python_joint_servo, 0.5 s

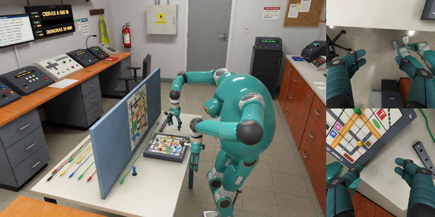R joints 68 59 -67 122 -103 86 -45, 359 -165 97, 0 1 -100, 52 -85 0, 73, tips 0 -50 146, 12 41 147, -12 40 147. L joints 73 87 -80 135 -97 72 -45, 303 285 118, 0 0 -100, -35 -94 0, 67, tips 0 43 145, 12 -42 147, -12 -42 147. Torso joints 486. Base. Camera 536 1251 910, -6 -90 -43, -100 8 -1
right.servo_j([1.185, 1.024, -1.169, 2.131, -1.797, 1.509, -0.780])
right.gripper.move(0.073)
right.move_thumb(0.000, -0.050, 0.146)
right.move_index(0.012, 0.041, 0.147)
right.move_middle(-0.012, 0.040, 0.147)
left.servo_j([1.279, 1.523, -1.388, 2.363, -1.688, 1.257, -0.778])
left.gripper.move(0.067)
left.move_thumb(0.000, 0.043, 0.145)
left.move_index(0.012, -0.042, 0.147)
left.move_middle(-0.012, -0.042, 0.147)
torso.move(0.486)
base.move(0.000, 0.000, 0.000)

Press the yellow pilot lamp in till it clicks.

right.servo_j([1.029, 1.461, -1.085, 2.335, -1.711, 1.375, -0.992])
right.gripper.move(0.069)
right.move_thumb(0.000, -0.044, 0.146)
right.move_index(0.012, 0.042, 0.147)
right.move_middle(-0.012, 0.042, 0.147)
left.servo_j([1.277, 1.520, -1.390, 2.358, -1.688, 1.256, -0.780])
left.gripper.move(0.068)
left.move_middle(-0.012, -0.043, 0.147)
